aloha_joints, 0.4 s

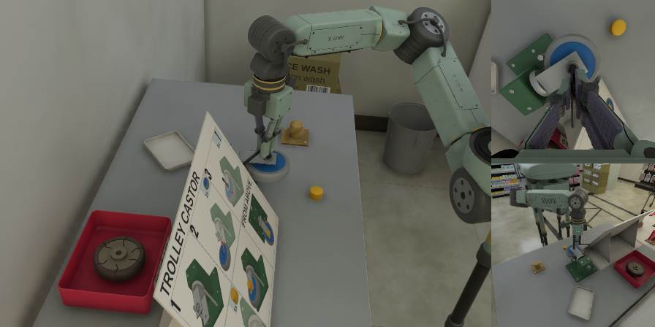R joints 69 116 -76 103 -60 96 158, 665 -85 961, -1 1 -100, -87 49 1, 5. Torso joints 564. Base. Camera 582 824 1653, 10 -77 -63, -99 -16 3
[1.212, 2.033, -1.327, 1.799, -1.049, 1.679, 2.758, 0.04, 0.564, 0.000, 0.000, 0.000]

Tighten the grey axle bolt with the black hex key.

[1.220, 2.051, -1.341, 1.798, -1.041, 1.655, 2.862, 0.12, 0.564, 0.000, 0.000, 0.000]
